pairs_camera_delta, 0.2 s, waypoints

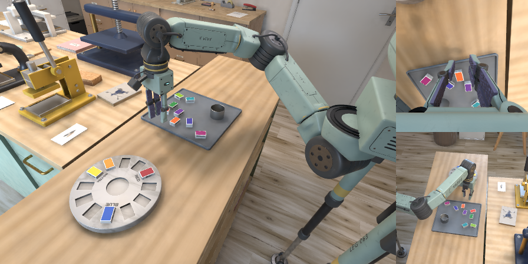R -121 -56 673, -6 77 64, -72 -48 51, 31. Base. Camera 466, 5 -76 -64

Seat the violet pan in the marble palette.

position x=+50 y=-50 z=+63 rotation rx=+0.5 ry=-4.6 rz=-4.0 | base forward=+0 left=+0 turn_left=+0.0
